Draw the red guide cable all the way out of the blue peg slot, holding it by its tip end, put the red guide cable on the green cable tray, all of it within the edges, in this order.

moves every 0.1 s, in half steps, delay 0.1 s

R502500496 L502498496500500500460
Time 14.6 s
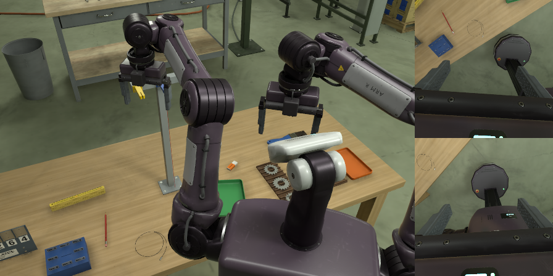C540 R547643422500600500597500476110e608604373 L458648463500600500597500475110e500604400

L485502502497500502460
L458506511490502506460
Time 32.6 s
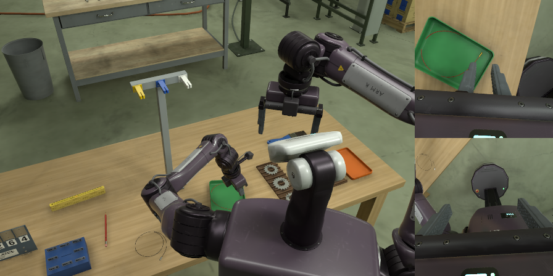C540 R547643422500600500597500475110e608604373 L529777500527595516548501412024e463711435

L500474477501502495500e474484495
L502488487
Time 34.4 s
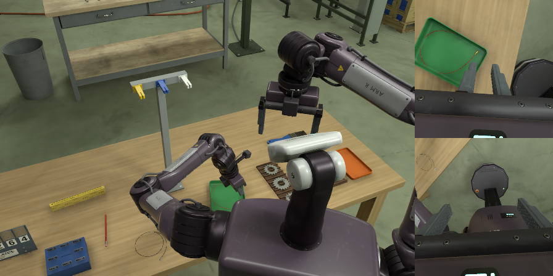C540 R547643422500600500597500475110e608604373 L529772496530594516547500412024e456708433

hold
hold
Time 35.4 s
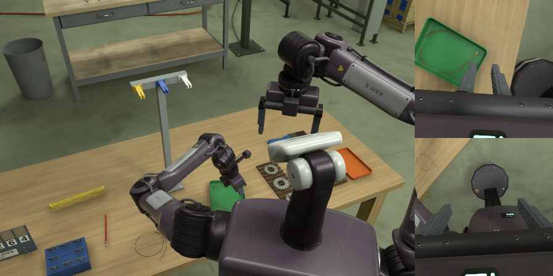C540 R547643422500600500597500475110e608604373 L529772496530594516547500412024e456708433

hold
hold
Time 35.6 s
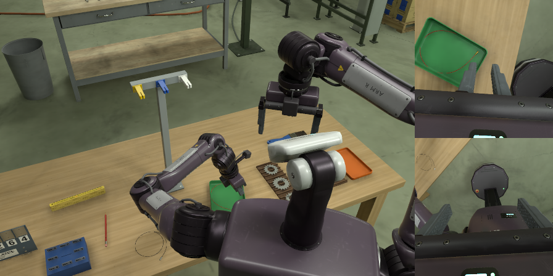C540 R547643422500600500597500475110e608604373 L529772496530594516547500412024e456708433

hold
hold
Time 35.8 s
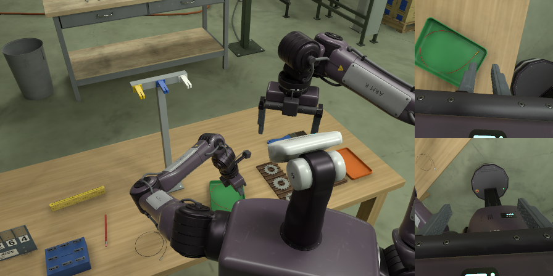C540 R547643422500600500597500475110e608604373 L529772496530594516547500412024e456708433

hold
hold
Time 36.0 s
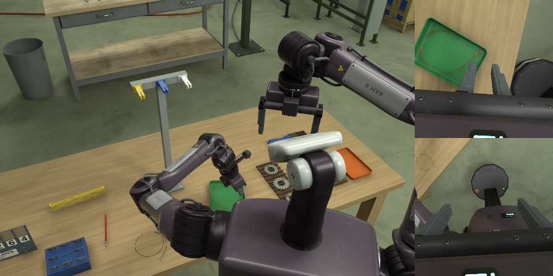C540 R547643422500600500597500475110e608604373 L529772496530594516547500412024e456708433

hold
hold
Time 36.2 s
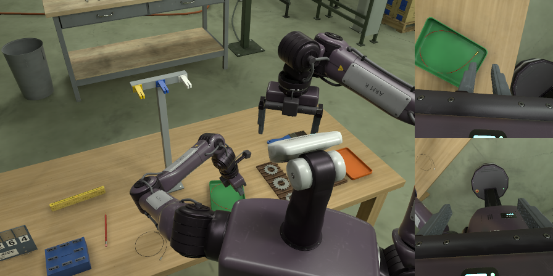C540 R547643422500600500597500475110e608604373 L529772496530594516547500412024e456708433

hold
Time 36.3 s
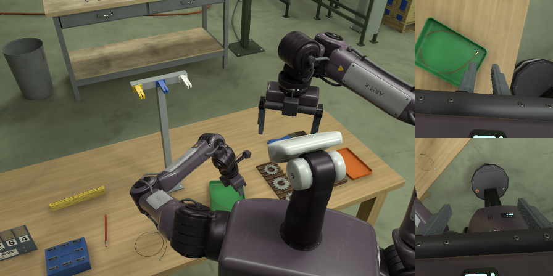C540 R547643422500600500597500475110e608604373 L529772496530594516547500412024e456708433

hold
hold
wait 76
done
